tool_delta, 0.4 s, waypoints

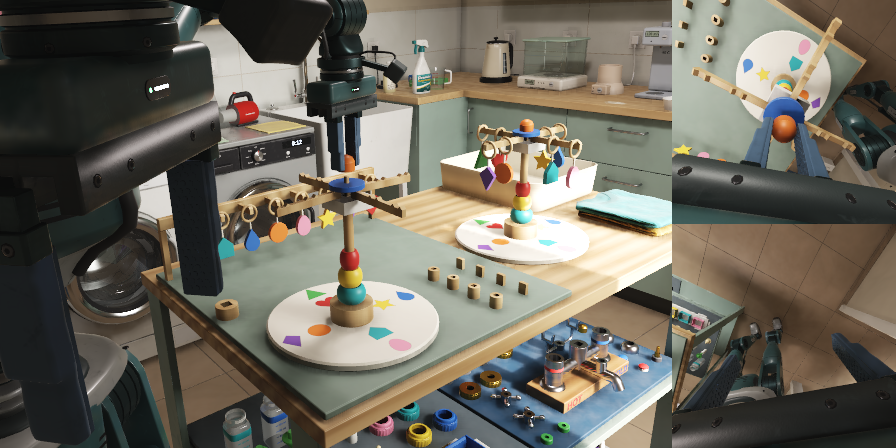R -93 135 247, 0 100 0, -23 0 -97, 110. L 3 228 915, 0 100 0, -62 0 -78, 27. Base. Camera 1372, -2 34 94, 100 5 0

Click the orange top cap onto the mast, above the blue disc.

R500500500 L500500511500500500474 B500500500
